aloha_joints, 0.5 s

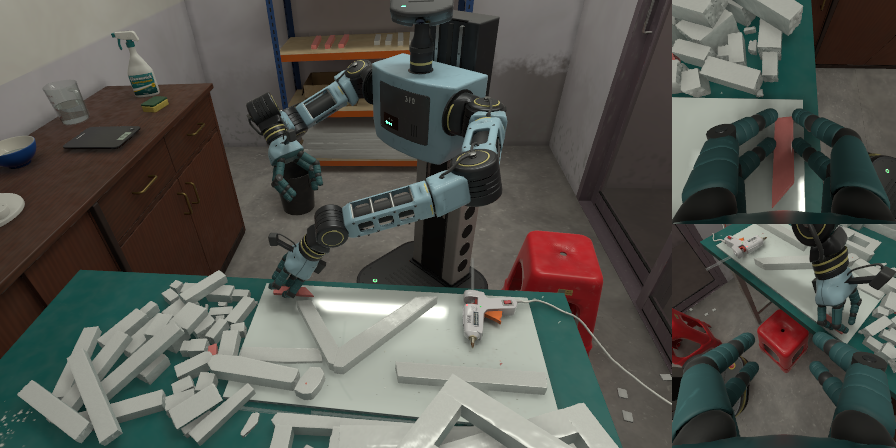R joints 65 18 -44 91 84 -86 63, 499 49 179, 3 70 -72, 100 -4 0, 59, tips 19 -38 131, 19 38 131, -19 37 131, -19 -38 131. L joints 93 41 -106 76 -75 41 -106, 654 158 34, 43 -43 -80, -71 -71 0, 14, tips 19 16 131, 19 -14 130, -19 -17 131, -19 17 131. Torso joints 536. Camera 930 832 734, -44 -67 -60, -80 60 -8
[1.620, 0.711, -1.849, 1.324, -1.301, 0.708, -1.852, 0.12, 0.019, 0.016, 0.131, 0.019, -0.014, 0.130, -0.019, -0.017, 0.131, -0.019, 0.017, 0.131, 1.127, 0.308, -0.770, 1.594, 1.462, -1.498, 1.094, 0.53, 0.019, -0.038, 0.131, 0.019, 0.038, 0.131, -0.019, 0.037, 0.131, -0.019, -0.038, 0.131, 0.536]

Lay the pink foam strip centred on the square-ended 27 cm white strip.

[1.600, 0.613, -1.832, 1.221, -1.287, 0.717, -1.855, 0.14, 0.019, 0.016, 0.131, 0.019, -0.016, 0.131, -0.019, -0.018, 0.131, -0.019, 0.016, 0.131, 1.128, 0.308, -0.770, 1.592, 1.462, -1.498, 1.093, 0.53, 0.019, -0.037, 0.131, 0.019, 0.038, 0.131, -0.019, 0.038, 0.131, -0.019, -0.038, 0.131, 0.535]
